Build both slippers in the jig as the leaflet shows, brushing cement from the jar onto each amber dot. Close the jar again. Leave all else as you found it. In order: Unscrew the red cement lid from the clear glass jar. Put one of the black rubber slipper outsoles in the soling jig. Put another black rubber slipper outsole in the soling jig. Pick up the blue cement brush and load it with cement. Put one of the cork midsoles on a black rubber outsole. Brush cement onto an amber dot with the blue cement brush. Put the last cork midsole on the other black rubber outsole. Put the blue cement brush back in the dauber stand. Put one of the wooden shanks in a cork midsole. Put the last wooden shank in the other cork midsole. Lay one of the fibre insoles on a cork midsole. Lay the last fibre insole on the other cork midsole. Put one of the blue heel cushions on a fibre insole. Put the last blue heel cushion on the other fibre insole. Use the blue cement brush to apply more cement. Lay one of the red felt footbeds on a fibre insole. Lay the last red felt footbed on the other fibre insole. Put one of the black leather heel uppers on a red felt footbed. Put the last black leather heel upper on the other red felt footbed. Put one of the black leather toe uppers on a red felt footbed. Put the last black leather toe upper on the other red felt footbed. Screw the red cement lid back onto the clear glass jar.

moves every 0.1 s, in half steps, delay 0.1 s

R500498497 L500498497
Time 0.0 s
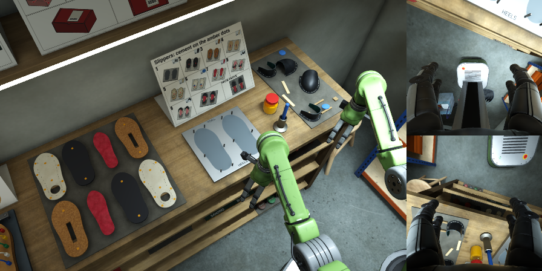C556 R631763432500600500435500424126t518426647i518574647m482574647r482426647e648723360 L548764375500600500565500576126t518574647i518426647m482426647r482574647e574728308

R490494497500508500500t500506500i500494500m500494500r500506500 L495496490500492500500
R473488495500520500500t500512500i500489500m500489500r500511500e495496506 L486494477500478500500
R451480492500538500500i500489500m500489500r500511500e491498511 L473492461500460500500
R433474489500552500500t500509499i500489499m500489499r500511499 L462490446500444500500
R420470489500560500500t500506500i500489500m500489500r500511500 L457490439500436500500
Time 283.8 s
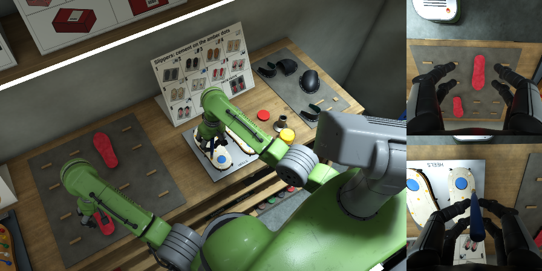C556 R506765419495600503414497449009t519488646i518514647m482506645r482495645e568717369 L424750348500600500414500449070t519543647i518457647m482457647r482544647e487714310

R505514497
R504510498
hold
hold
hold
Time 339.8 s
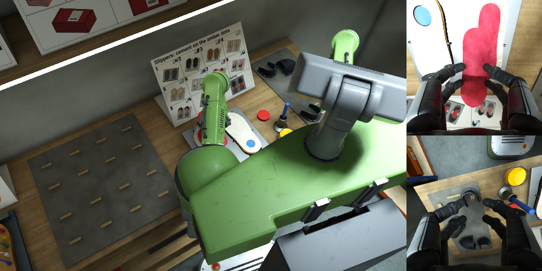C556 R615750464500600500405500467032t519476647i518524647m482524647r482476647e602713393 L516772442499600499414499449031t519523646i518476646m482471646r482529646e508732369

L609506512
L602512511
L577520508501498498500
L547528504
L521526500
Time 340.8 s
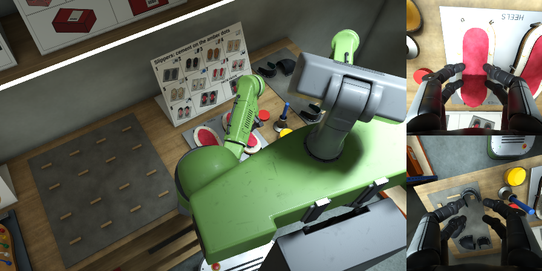C556 R614750464500600500405500467032t519476647i518524647m482524647r482476647e602713392 L540780445500600500414500448031t519523646i518476646m482471646r482529646e517734373

hold
hold
hold
hold
L497500497
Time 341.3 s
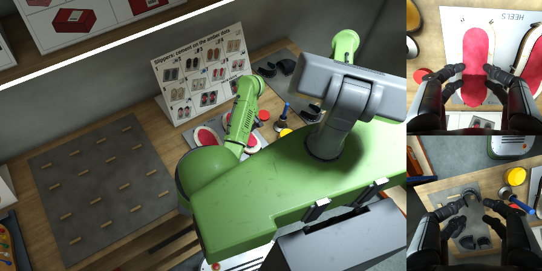C556 R615750464500600500405500467032t519476647i518524647m482524647r482476647e602713392 L540780445500600500414500448031t519523646i518476646m482471646r482529646e517734373

hold
L497500497
L497498497
hold
hold
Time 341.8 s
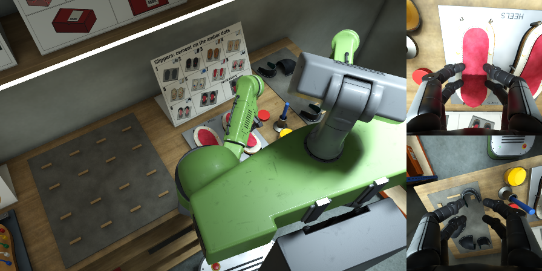C556 R615750464500600500405500467032t519476647i518524647m482524647r482476647e602713392 L540780445500600500414500448031t519523646i518476646m482471646r482529646e517735373

L500500497
L500506494
L500508494501502498500
L500510494
L500508497
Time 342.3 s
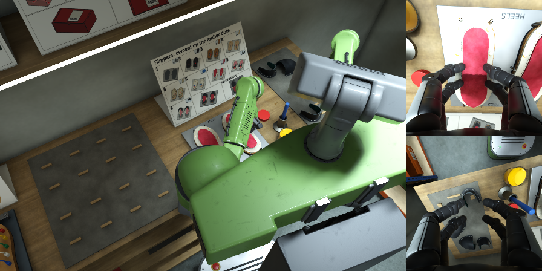C556 R615750464500600500405500467032t519476647i518524647m482524647r482476647e602713392 L540782444500600500414500449031t519523646i518476646m482471646r482529646e517736372

L498506499
L498504499
L500504497
L500504497
L497504497
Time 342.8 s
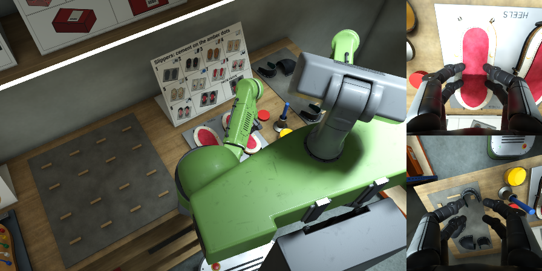C556 R615750464500600500405500467032t519476647i518524647m482524647r482476647e602713392 L540783445500600500414500449031t519523646i518476646m482471646r482529646e517736372

L497504497
L497506497
L500506497
L498498499500500500500
hold
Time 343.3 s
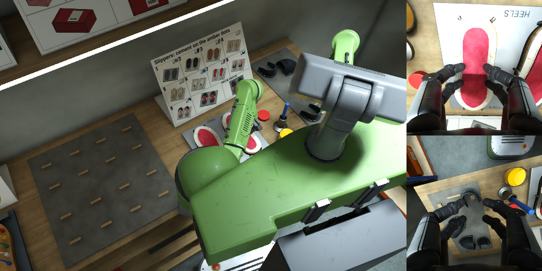C556 R614750464500600500405500467032t519476647i518524647m482524647r482476647e602713393 L540784445500600501414501449031t519523646i518476646m482471646r482529646e517736372

hold
hold
hold
hold
Rm500501500r500499500 L498500496
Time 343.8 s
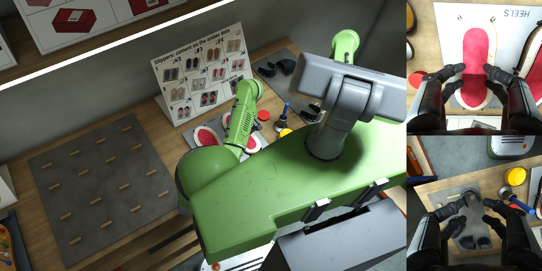C556 R615750464500600500405500467032t519476647i518524647m482524647r482476647e602713392 L540784445500600501414501449031t519523646i518476646m482471646r482529646e517736372

Rt500494500i500506500m500506500r500494500 Lt500494498i500511497m500513497r500486497
Rt500489500i500512500m500512500r500488500 Lt500504500i500500499m500503499r500496499
Rt500484500i500517500m500516500r500484500 Lt500513501i500489501m500493500r500506500
Rt500485500i500516500m500516500r500484500 Lt500516501i500485501m500490500r500510500
Li500486501m500488501r500511501
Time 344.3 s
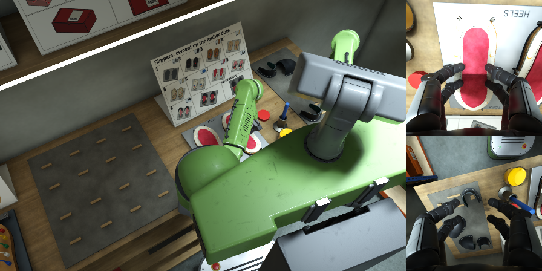C556 R615750464500600500405500467062t519461647i518539647m482538647r482462647e602713392 L540784444500600501414501449048t519533647i518468647m482467646r482533646e517737372

Lm500493500r500507500
Rr500498500 Li500496500r500502500
hold
R499508502500494500500 L500492497
R501526508500484500500 L500482497m500501500
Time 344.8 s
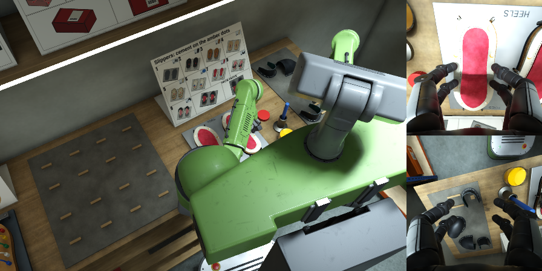C556 R615751465500600500406500466072t519456647i518544647m482544647r482456647e602713393 L540783445500600501414501449062t519539647i518461647m482460646r482539647e517736372

R501550520500474500500 L490470494
R504570530501464498500e505540522 L475460489
R505580534501458498500e503538521 L450456478499502502500e493492496
R504582532503456500500 L424458466499504502500
R502570523503466500500 L406464459500506500500
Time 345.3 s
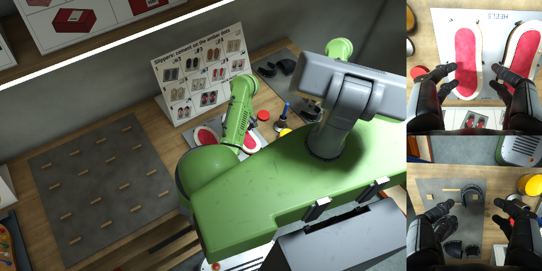C556 R616767472500600499419499441072t519456647i518544647m482544647r482456647e603720397 L533775442500600500413500450062t519539647i518461647m482461646r482539647e515735370

R501542508 L400464456
R498524499 L399468455497504500500
R500514497 L400470454496506502500
R500510497 L397474454497506503500
L396474455499506502500
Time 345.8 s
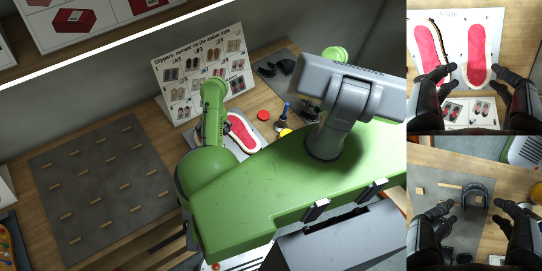C556 R616777474500600500426500433072t519456647i518544647m482544647r482456647e603727399 L504766429500600501411501455062t519539647i518461647m482461646r482539647e503731357

R498500499 L397476457499506502500
R498500499 L399476455499506502500
L397476454499506502500
L397478454499506502500
L396478455497506503500
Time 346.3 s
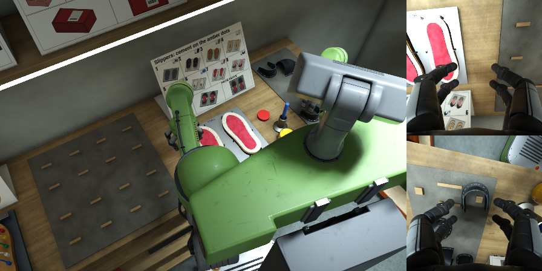C556 R616777474500600500426500433072t519456647i518544647m482544647r482456647e603727399 L478759418501600501409501459062t519539647i518461647m482461646r482539647e497725348

L397478454
L397478454499504502500
L397480454499506502500
L396478455499506502500
L397478454499506502500
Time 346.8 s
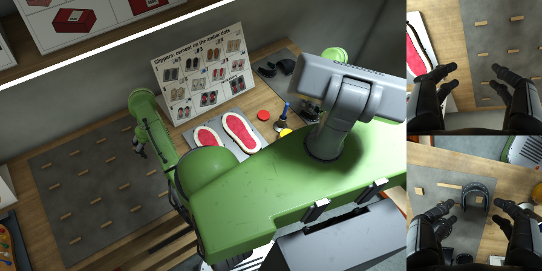C556 R616777474500600500426500433072t519456647i518544647m482544647r482456647e603727399 L451754407501600500407501464062t519539647i518461647m482461646r482539647e491718346

R500498497 L403480456499506502500
L409482459
L424484466500504503500
L441488473
L465492483e483500504
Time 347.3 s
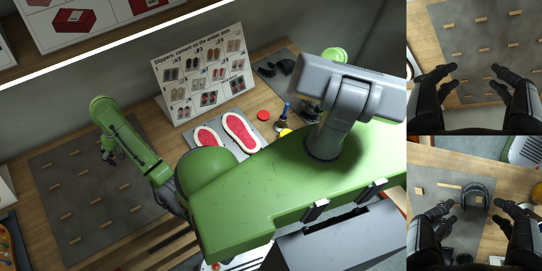C556 R616777474500600500426500433072t519456647i518544647m482544647r482456647e603727399 L430750397501600500405501467062t519539647i518461647m482461646r482539647e482713347

Le492504503
hold
hold
hold
hold
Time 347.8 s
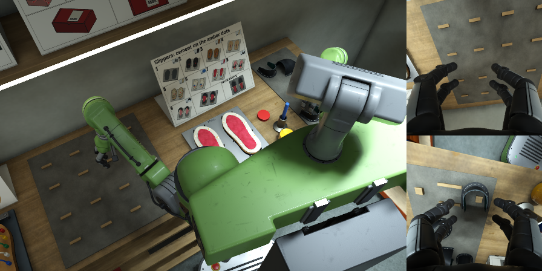C556 R616777474500600500426500433072t519456647i518544647m482544647r482456647e603728399 L428749397500600500405500467062t519539647i518461647m482461646r482539647e481713348

hold
L501500498
hold
hold
hold
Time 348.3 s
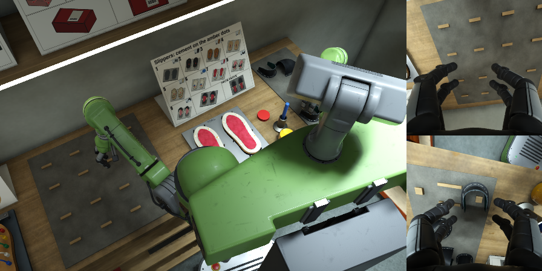C556 R616777474500600500426500433072t519456647i518544647m482544647r482456647e603728399 L428750397500600500405500467062t519539647i518461647m482461646r482539647e481714348

R500508497500502500500
R500518497500504500500
R500528497500512500500
R500536497500516500500
R500538497500512500500
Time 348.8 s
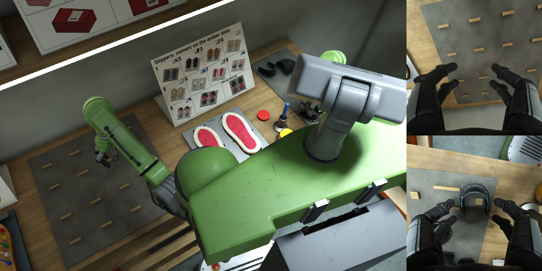C556 R616783474500600500421500439072t519456647i518544647m482544647r482456647e603730399 L428750397500600500405500467062t519539647i518461647m482461646r482539647e481714348

R500536497
R498526499
R500518497
R500510497
hold
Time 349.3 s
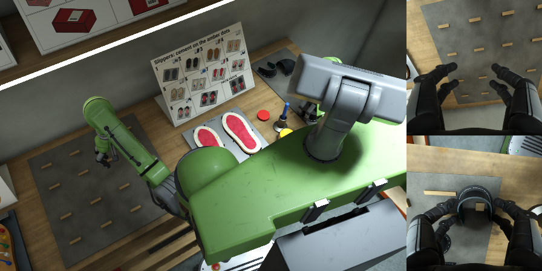C556 R616788474500600500420500440072t519456647i518544647m482544647r482457646e603732398 L428750397500600500405500467062t519539647i518461647m482461646r482539647e481714348

R500506497500500500500
hold
hold
R500496497
R500484497
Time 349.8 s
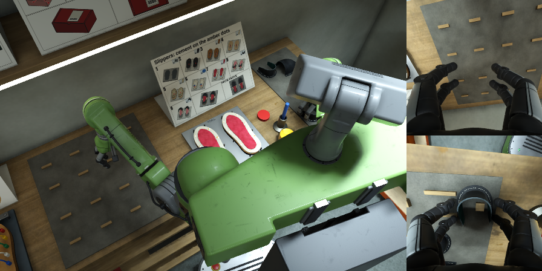C556 R616789474501600501420501440072t519456647i518544647m482544647r482456646e603732398 L428750397500600500405500467062t519539647i518461647m482461646r482539647e481714348

R501460498
R503442497497502503500
R503442497
R500454497
R500482497
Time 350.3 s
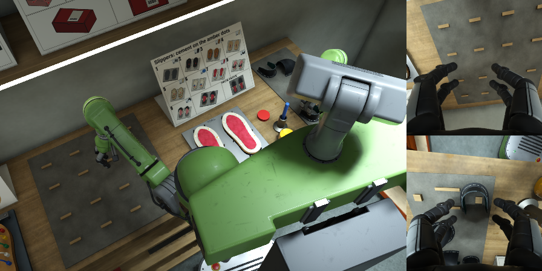C556 R616777474499600500419499441072t519456647i518544647m482544647r482456647e603727399 L428750397500600500405500467062t519539647i518461647m482461646r482539647e481714348

R501504498 L501500498
R501510498
R500504500
hold
hold
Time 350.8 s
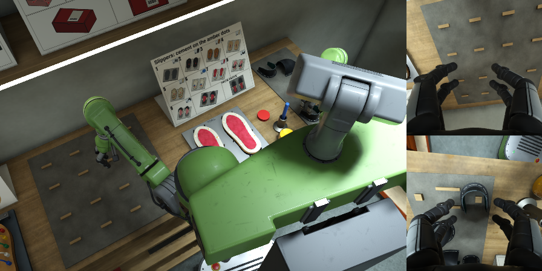C556 R616778474499600499419499441072t519456647i518544647m482544647r482456647e603727399 L428750397500600500405500467062t519539647i518461647m482461646r482539647e481714348

hold
R500508497500498500500
R500518497500496500500
R498528496500490500500
R497532497501488498500
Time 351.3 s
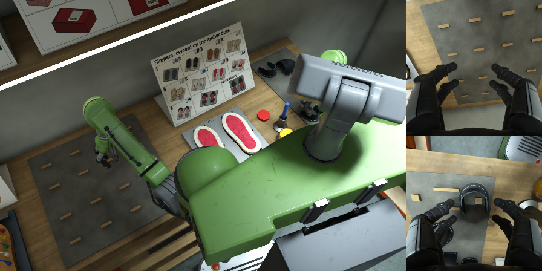C556 R616781474499600499422499438072t519456647i518544647m482544647r482456647e603729399 L428750397500600500405500467062t519539647i518461647m482461646r482539647e481714348

R500534497501490498500
R500532497
R501526498
R501518498
R500508497
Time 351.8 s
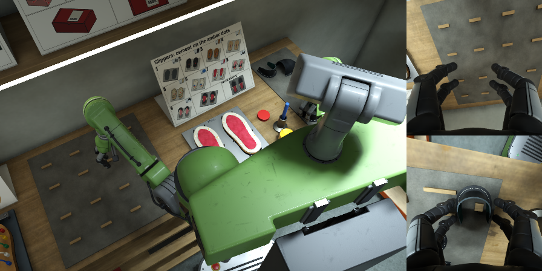C556 R616788474500600500424500435072t519456647i518544647m482544647r482457647e603732398 L428750397500600500405500467062t519539647i518461647m482461646r482539647e481714348

hold
R500506497
hold
hold
R500496497
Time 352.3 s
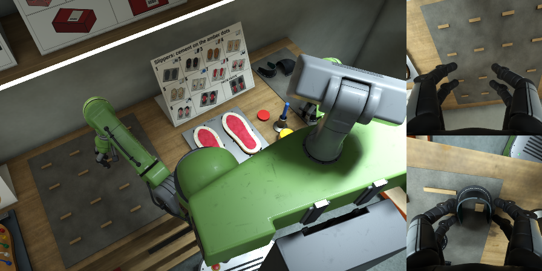C556 R615789474501600501424501435072t519456647i518544647m482544647r482456646e603732398 L428750396500600500405500467062t519539647i518461647m482461646r482539647e481714348

R500484497
R501462498
R501444498499500502500
R501442498
R501454498
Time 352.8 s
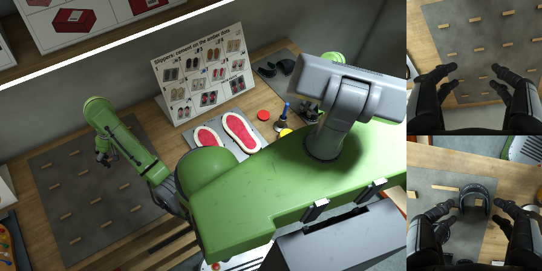C556 R615779474500600500424500435072t519456647i518544647m482544647r482456647e603728399 L428750397500600500405500467062t519539647i518461647m482461646r482539647e481714348

R501482498
R500504500499500502500
R501510498
R501504498
hold
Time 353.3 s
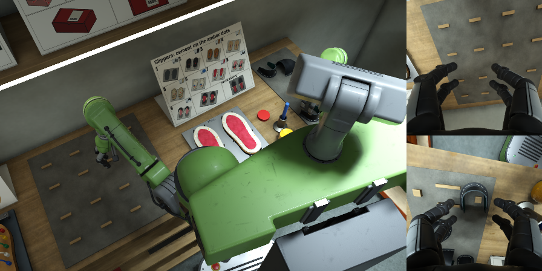C556 R616778474499600499424499435072t519456647i518544647m482544647r482456647e603727399 L428750397500600500405500467062t519539647i518461647m482461646r482539647e481714348

hold
hold
hold
R500508497500504500500
R500518497501506498500
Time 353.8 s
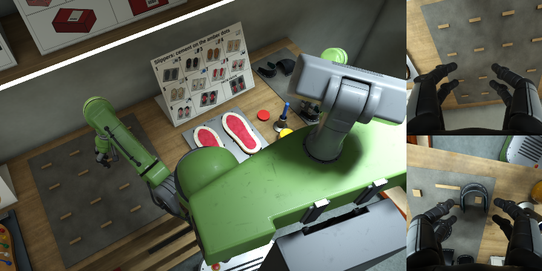C556 R616778474499600499424499435072t519456647i518544647m482544647r482456647e603727399 L428750397500600500405500467062t519539647i518461647m482461646r482539647e481714348

R500528497501512498500
R500534497501516498500
R500536497503512500500
R501532498503506500500
R501524498
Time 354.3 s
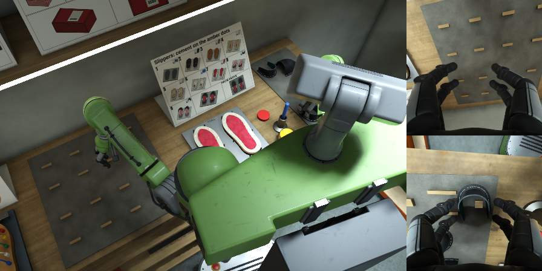C556 R616787474500600500418500443072t519456647i518544647m482544647r482456647e603731398 L428750397500600500405500467062t519539647i518461647m482461646r482539647e481714348

R501516498500500500500
R500508497
hold
R500506497
hold
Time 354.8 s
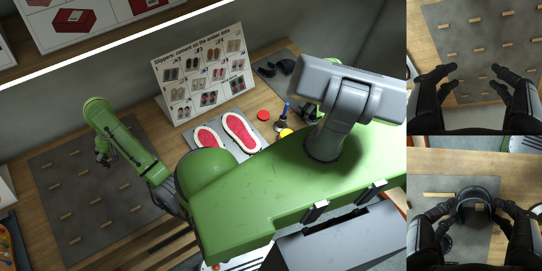C556 R616789474501600501418501443072t519456647i518544647m482544647r482456646e603732397 L428750396500600500405500467062t519539647i518461647m482461646r482539647e481714348

R500504497
R500496497
R500484497
R501462498
R501442498499500502500
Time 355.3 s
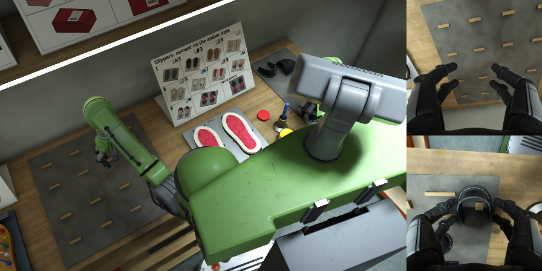C556 R616785474500600501418500443072t519456647i518544647m482544647r482456647e603730398 L428750397500600500405500467062t519539647i518461647m482461646r482539647e481714348

R501440498497500500500
R501454498
R500482500
R500506497
R500510497499500502500
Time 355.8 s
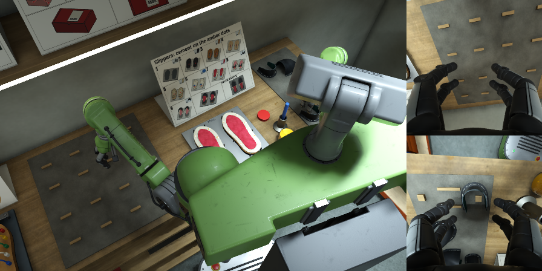C556 R616777474500600499418500443072t519456647i518544647m482544647r482456647e603726399 L428750397500600500405500467062t519539647i518461647m482461646r482539647e481714348

hold
R501500498
hold
hold
hold
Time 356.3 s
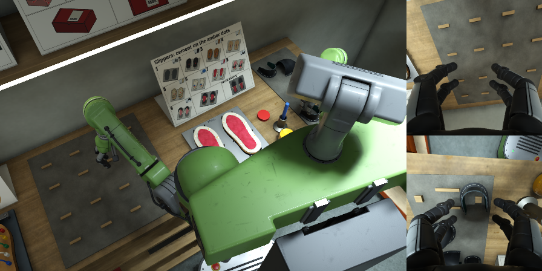C556 R616778474500600499418499443072t519456647i518544647m482544647r482456647e603727399 L428750397500600500405500467062t519539647i518461647m482461646r482539647e481714348

R500506497
R500516497
R500528497
R501534498503502500500
R501534498
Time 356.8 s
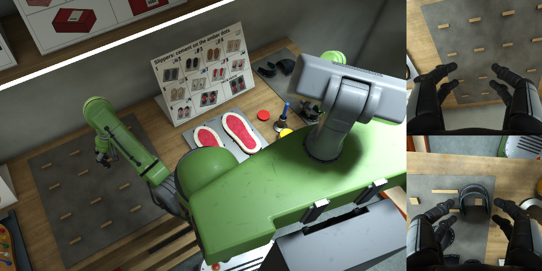C556 R616783474499600499418499443072t519456647i518544647m482544647r482456647e603729399 L428750397500600500405500467062t519539647i518461647m482461646r482539647e481714348

R500530497
R500524497
R500518497
hold
R500506497
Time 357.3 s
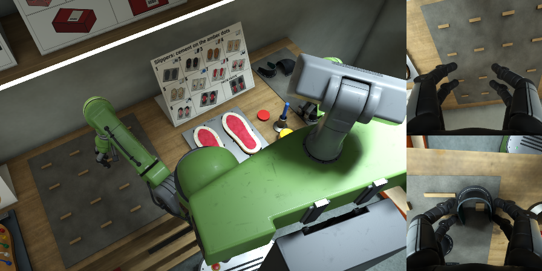C556 R616788474500600500417500444072t519456647i518544647m482544647r482456646e603731398 L428750397500600500405500467062t519539647i518461647m482461646r482539647e481714348

hold
hold
R500496497
R500484497
R500460500
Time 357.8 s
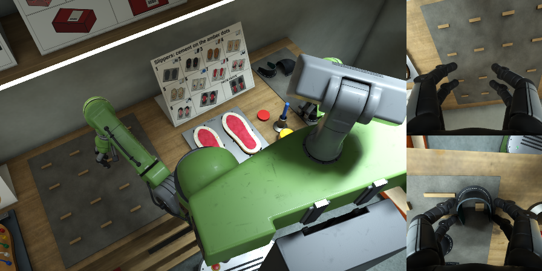C556 R616787474500600500417500444072t519456647i518544647m482544647r482456647e603731398 L428750397500600500405500467062t519539647i518461647m482461646r482539647e481714348

R500442500
R500442497497500500500
R501456496
R501482498
R501504498
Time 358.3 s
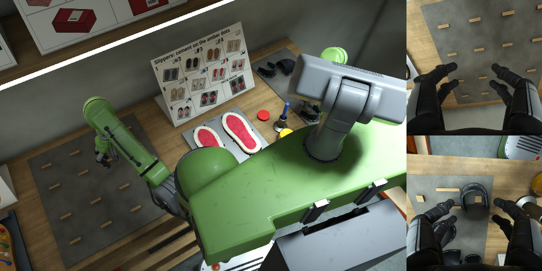C556 R616776474500600499417500444072t519456647i518544647m482544647r482456647e603726399 L428750396500600500405500467062t519539647i518461647m482461646r482539647e481714348

R500510500
hold
hold
hold
R500506497501496498500
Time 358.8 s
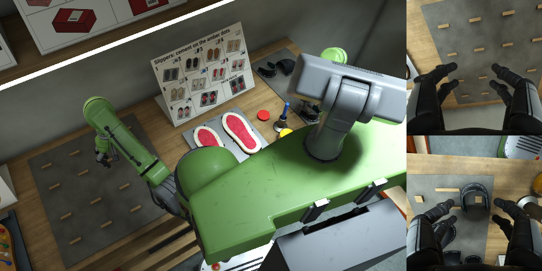C556 R616778474500600499417499444072t519456647i518544647m482544647r482456647e603726399 L428750397500600500405500467062t519539647i518461647m482461646r482539647e481714348

R500516497501494498500
R500528497500488500500
R500536497502484501500
R500536497503488500500
R500532497
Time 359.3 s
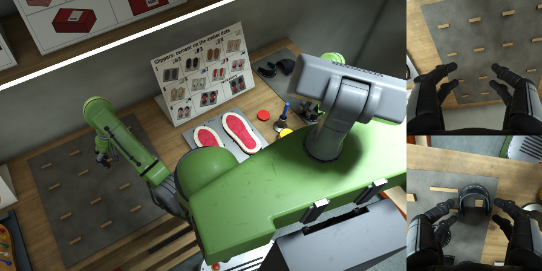C556 R616785474500600500423500436072t519456647i518544647m482544647r482456647e603730398 L428750397500600500405500467062t519539647i518461647m482461646r482539647e481714348

R500524497
R500518497
hold
R500506497
hold
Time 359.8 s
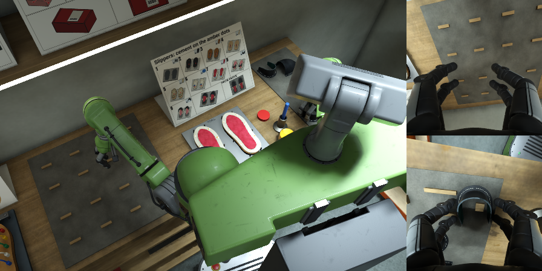C556 R616789474501600501423501436072t519456647i518544647m482544647r482456646e603732398 L428750396500600500405500467062t519539647i518461647m482461646r482539647e481714348

hold
R500500497
R500496497
hold
R501496498
